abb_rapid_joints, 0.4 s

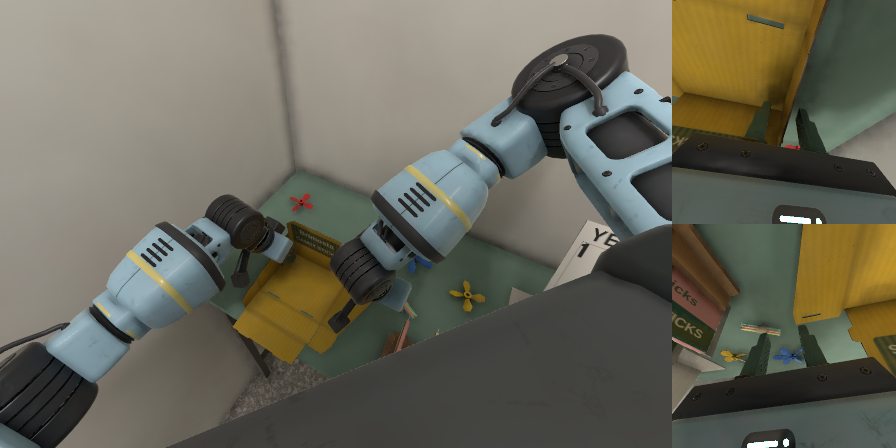R joints 112 27 -133 122 63 -77 155, 372 -219 48, 20 -38 -91, 80 60 -7, 40. L joints 70 5 -68 70 48 -68 5, 547 -57 31, 25 -32 -92, 79 61 0, 36. Torso joints 478. Base. Head -21 50. Camera 135 -28 596, 61 -23 -76, -36 -93 0
T_ROB_R: MoveAbsJ [112.1,26.7,-133.3,121.7,62.6,-77.4,155.3], vmax, fine, tool0;
T_ROB_R: g_MoveTo 40.0;
T_ROB_L: MoveAbsJ [70.1,5.4,-68.3,70.5,48.2,-68.3,5.4], vmax, fine, tool0;
T_ROB_L: g_MoveTo 36.0;
Set_torso [478.4];
Set_base [0.0,0.0,0.0];
Set_head [-20.9,49.6];

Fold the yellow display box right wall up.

T_ROB_R: MoveAbsJ [110.7,26.7,-133.5,121.1,61.7,-77.4,156.3], vmax, fine, tool0;
T_ROB_R: g_MoveTo 1.2;
T_ROB_L: MoveAbsJ [70.1,5.3,-68.3,70.4,48.2,-68.3,5.5], vmax, fine, tool0;
T_ROB_L: g_MoveTo 1.2;
Set_base [0.0,0.1,0.0];
